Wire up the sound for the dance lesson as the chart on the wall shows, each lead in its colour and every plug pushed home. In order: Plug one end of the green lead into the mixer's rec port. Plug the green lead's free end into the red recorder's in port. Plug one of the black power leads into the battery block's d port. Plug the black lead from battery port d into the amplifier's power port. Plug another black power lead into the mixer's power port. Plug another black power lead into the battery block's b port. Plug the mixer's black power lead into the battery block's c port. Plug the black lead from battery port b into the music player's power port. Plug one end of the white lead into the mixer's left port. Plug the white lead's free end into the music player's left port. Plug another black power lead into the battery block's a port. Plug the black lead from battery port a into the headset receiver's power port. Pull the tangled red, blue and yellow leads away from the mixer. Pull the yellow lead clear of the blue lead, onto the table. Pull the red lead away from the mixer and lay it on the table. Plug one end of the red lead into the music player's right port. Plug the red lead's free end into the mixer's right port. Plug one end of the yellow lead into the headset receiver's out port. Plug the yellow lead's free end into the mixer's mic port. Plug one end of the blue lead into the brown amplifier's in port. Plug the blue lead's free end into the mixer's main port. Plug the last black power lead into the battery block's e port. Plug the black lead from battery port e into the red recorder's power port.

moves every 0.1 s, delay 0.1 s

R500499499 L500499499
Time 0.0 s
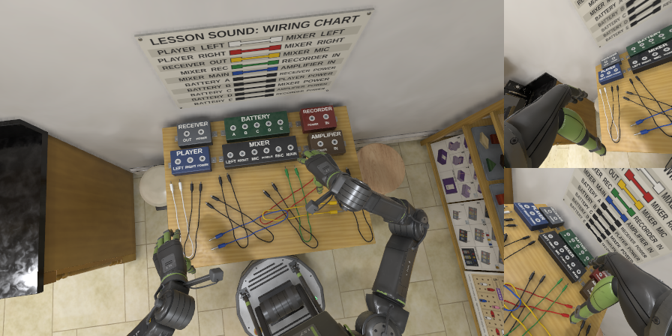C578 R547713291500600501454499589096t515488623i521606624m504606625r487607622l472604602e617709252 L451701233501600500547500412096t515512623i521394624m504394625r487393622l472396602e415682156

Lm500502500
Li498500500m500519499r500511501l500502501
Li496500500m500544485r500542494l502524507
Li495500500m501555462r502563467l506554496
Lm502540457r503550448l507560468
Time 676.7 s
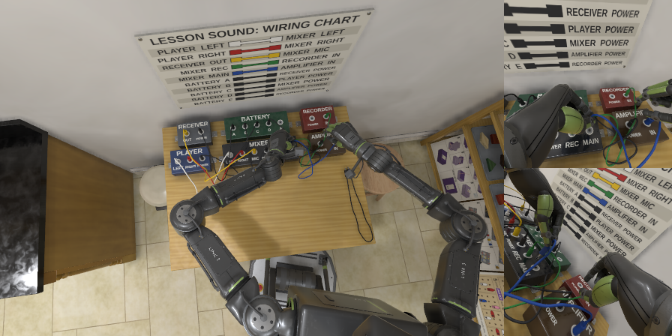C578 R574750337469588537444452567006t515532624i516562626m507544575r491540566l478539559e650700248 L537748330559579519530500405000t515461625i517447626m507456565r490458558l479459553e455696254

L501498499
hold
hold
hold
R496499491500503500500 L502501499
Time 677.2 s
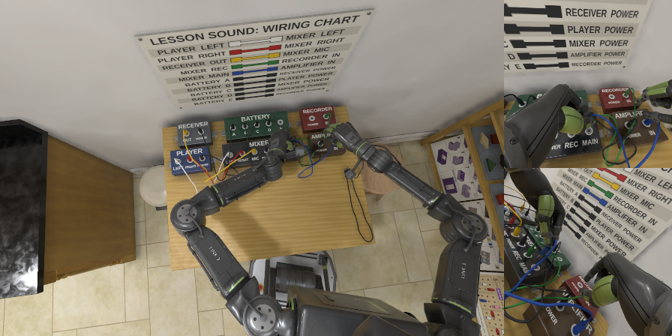C578 R574750337469588537444452567006t515532624i516562626m507544575r491540566l478539559e650700248 L537748331559579519530500405000t515461625i517447626m507456565r490458558l479459553e455696254

R494499485500507500500 L503502499
R495500482500512500500 L504502499
R492498479500516501500e492545481 L504502499
R489498474500519501500 L504502499
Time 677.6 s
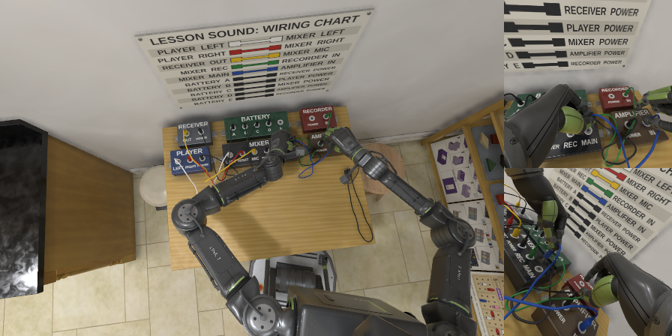C578 R572750332473588540450452572006t515532624i516562626m507544575r491540566l478539559e650715242 L538749331558579519530500405000t515461625i517447626m507456565r490458558l479459553e456697255

R488497472501521500500 L503502499
R488498473501521500500 L503501499
R490498476500518500500 L503501499
R491498480500514500500 L503501500
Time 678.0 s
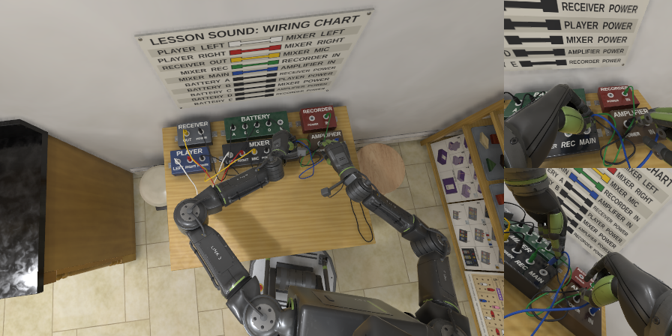C578 R568750321486587547474451583006t515532624i516562626m507544575r491540566l478539559e643732234 L539750331559579519530500405000t515461625i517447626m507456565r490458558l479459553e457698255

R493499485500511500500e484509499 L502501500
R496500490500506500500 L502500499
hold
hold
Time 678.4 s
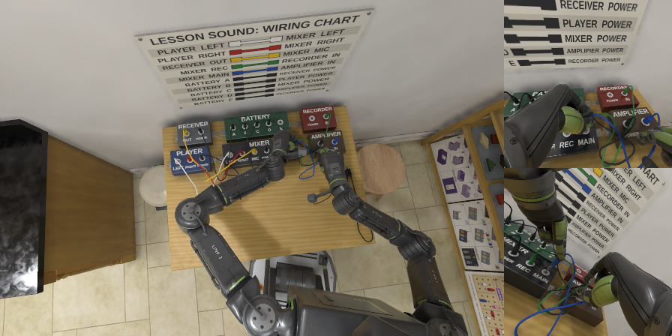C578 R565750315493587549489451586006t515532624i516562626m507544575r491540566l478539559e636737233 L540751331559579519530500405000t515461625i517447626m507456565r490458558l479459553e457698256

hold
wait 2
R500499500
hold
hold
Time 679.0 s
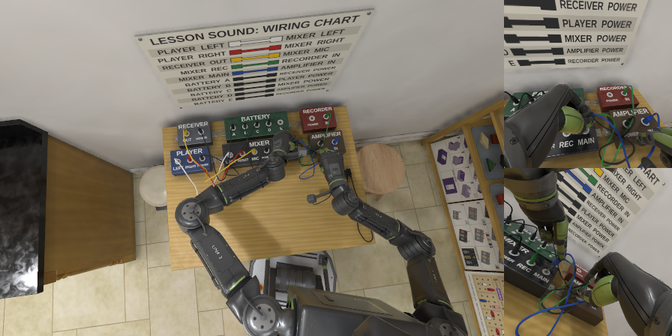C578 R565750315493587548488451587006t515532624i516562626m507544575r491540566l478539559e636737233 L540751331559579519530500405000t515461625i517447626m507456565r490458558l479459553e457698256

hold
L501500499
L501502499
L501502499
L501501499
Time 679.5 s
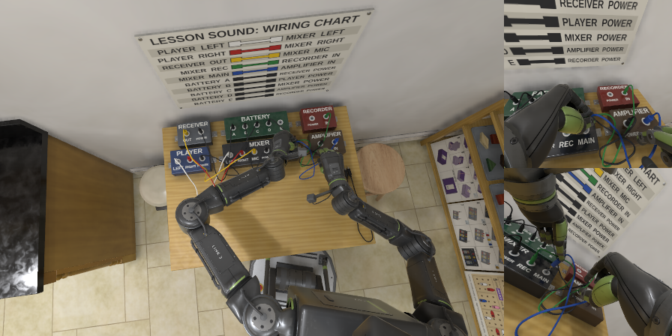C578 R565750315493587548488451587006t515532624i516562626m507544575r491540566l478539559e636737233 L540752331558579519530500405000t515461625i517447626m507456565r490458558l479459553e458699256

L501502499
L501503498
L501502498
L501501499
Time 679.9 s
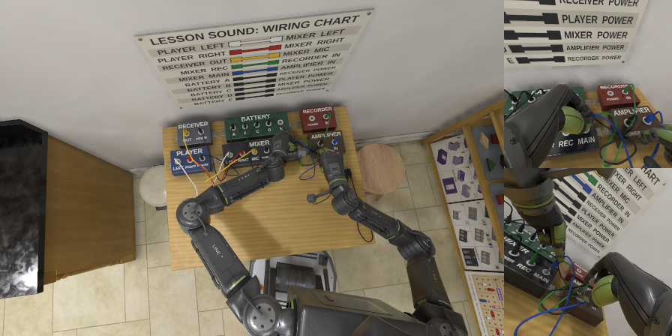C578 R565750315493587548488451587006t515532624i516562626m507544575r491540566l478539559e636737233 L540754331558579519530500405000t515461625i517447626m507456565r490458558l479459553e458700256

L499500499
L497499499
L496499499
L496499499
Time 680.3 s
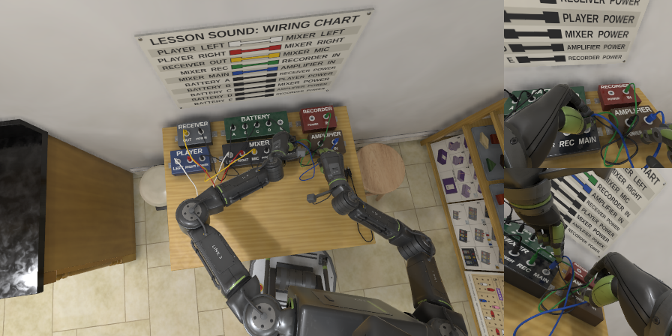C578 R565750315493587548488451587006t515532624i516562626m507544575r491540566l478539559e636737233 L539754331559579519530500405000t515461625i517447626m507456565r490458558l479459553e457700255

L496499499
L496498499
hold
hold
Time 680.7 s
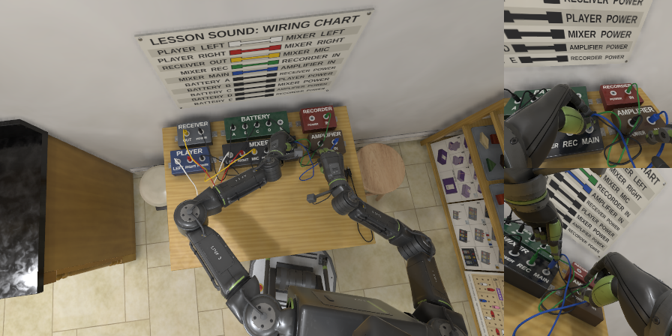C578 R565750315493587548488451587006t515532624i516562626m507544575r491540566l478539559e636737233 L537754331558579519530500405000t515461625i517447626m507456565r490458558l479459553e456700255

hold
L500501498
L499504498e501498501
L498505498e501499501
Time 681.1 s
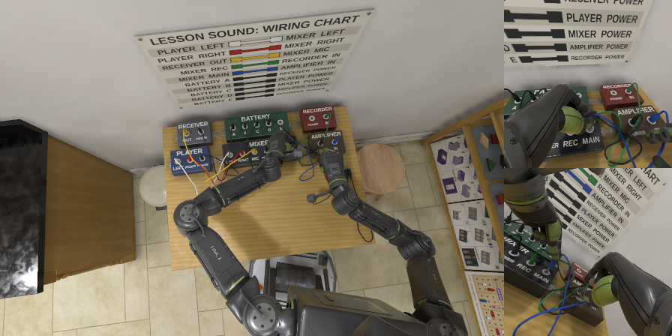C578 R565750315493587548488451587006t515532624i516562626m507544575r491540566l478539559e636737233 L537755331559579519530500405000t515461625i517447626m507456565r490458558l479459553e456700254

L498506498
L498507498i501510497
L499508498
L500509499m500500501
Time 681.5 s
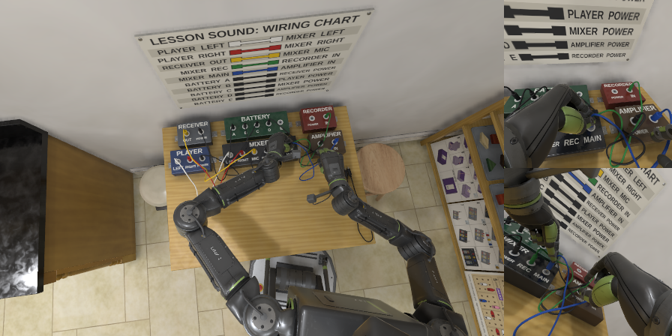C578 R565750315493587548488451586006t515532624i516562626m507544575r491540566l478539559e636737233 L536756331559579519530501405000t515461625i517447626m507456565r490458558l479459553e456700254

L500509499r500501501l500501501
L500510498m500500502
L500512498499500501500r500501501
L499514498r500500501l500500501
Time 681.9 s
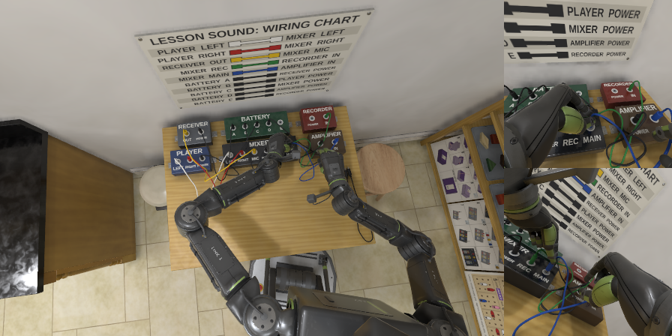C578 R565750315493587548488451586006t515532624i516562626m507544575r491540566l478539559e636737233 L537758331559578520530501405000t515461625i517447626m506456566r490458559l478460554e456701254

L499515497m500501501
L499514498
L499514498
L499515497
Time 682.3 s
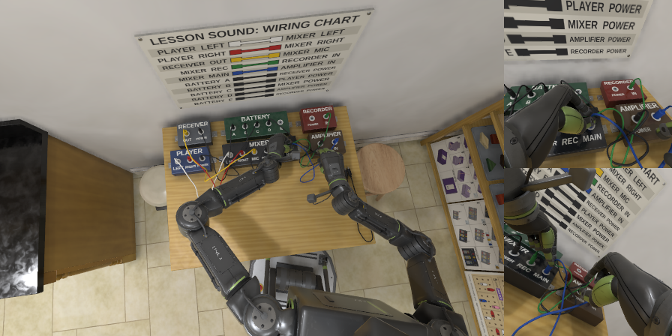C578 R565750315493587548488451586006t515532624i516562626m507544575r491540566l478539559e636737233 L537760331559578519530501405000t515461625i517447626m507456568r490458559l478460554e457702254

L498516497
hold
L498516497
Lt501488496i502511496
Lt500487496i502512496
L498515497t500486496i502514495m500499499r500500499l501500499
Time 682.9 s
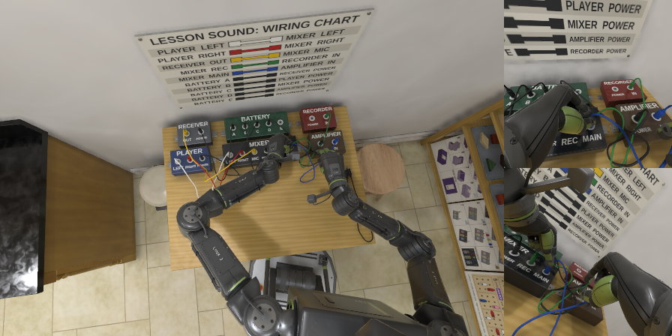C578 R565750314493587548488451586006t515532624i516562626m507544575r491540566l478539559e636737233 L537760331559578520530502405000t516461625i517447626m507456568r490458559l478460554e457703254

R501495500499500500500 L498509497t500485495i502515494m500499498
R503491499499499500500 L498503497r500499499
R505488498499498501500 L499501498t500491497i501508497m500501501r500500501l500500501
R508487497498497502500 L499499498t499503499i499497499m500501505r500500502l500500503
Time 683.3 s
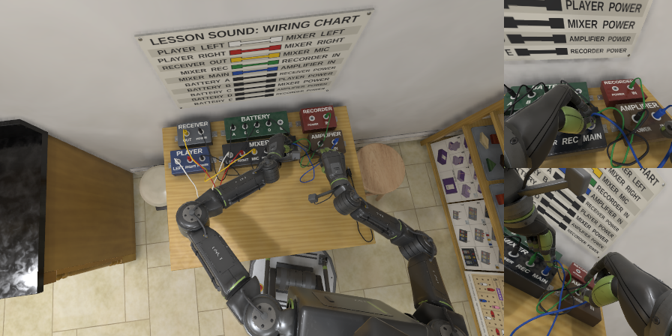C578 R565748314493588547487452587006t515532624i516562626m507544575r491540566l478539559e636736233 L537760331559579519530500405000t516460625i517447626m507455566r490458558l479460553e457702254

R510486495497496502500 L499498498t499511499i498489499m500501507r500502507l500501503
R512486494496495502500 L498497498t499512500i498488499m500500506
R514486493495494503500 L496494497m500500502r500501506l500500502
R517485493494493503500 L494490497t500503500i499496500m500500501r500500504l500500502
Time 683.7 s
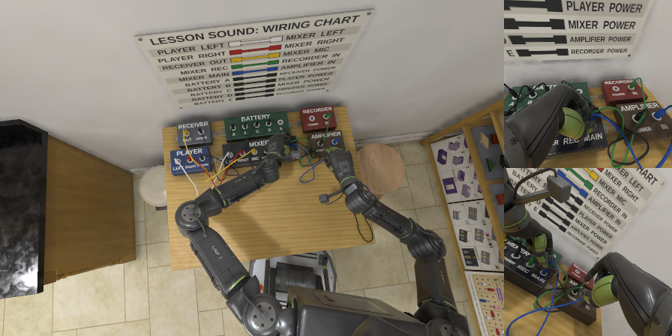C578 R570742313487590542483456588006t515532624i516562626m507544575r491540566l478539559e642733234 L536759331558579519530500405009t515470624i516436625m507457573r490460564l478461557e456702254

R519485493493492503500 L492486496
R520485492493491504500 L489483495t500496500i500504500r500499500l501501502e490486495
R520485492493491504500 L488480493500501500500t501494499i501503499r500500498l501500501
R520486492492491503500 L486479490500502501500t500497500i500503500r500500499
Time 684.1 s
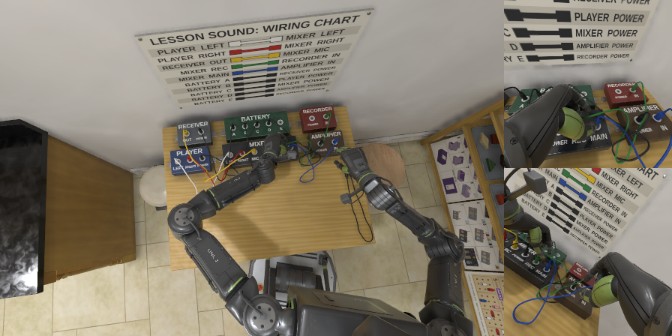C578 R577737309478593530474464590006t515532624i516562626m507544575r491540566l478539559e653727233 L532753329558579519530500405008t515470624i515436625m507457574r490460567l479461559e453698252

R520486492492491503500 L478478485499504502500t500497499i500503499r500500499
R520488492492491503500 L469478480499506503500t500501501i500501501
R520488492492491502500 L460476474499507503500t500497499i500502499
R520488491492491502500 L454475470499508504500t500502501i500498501
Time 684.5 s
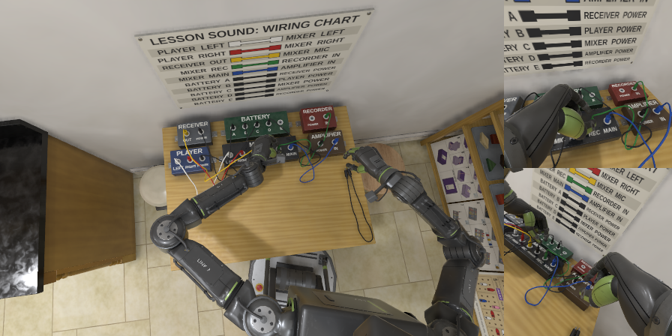C578 R585731306471594516463474589006t515532624i516562626m507544575r491540566l478539559e662720230 L520744322557581514524500403005t515467624i516438625m507457574r490460566l479461559e444691244

R520488491492491502500 L451476468499508504500t500501500i500499500
R521489492491491502500 L450477467499509504500i500499501
R520489493491491502500 L450479467499509504500
R519490493492491501500 L450480467499509504500
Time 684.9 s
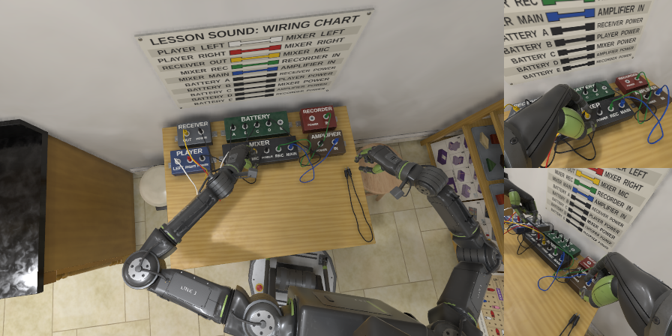C578 R594726302467594500452484586006t515532624i516562626m507544575r491540566l478539559e668713229 L498734308553584507512500401006t515468624i516438625m507457574r490460566l479461559e431685222

R519491492492491501500 L449480467499510505500
R518491492492492501500 L449480467499510505500
R516492493493493501500 L449481467499509504500e498504457
R514492494494494500500 L450482467500509504500e500507462
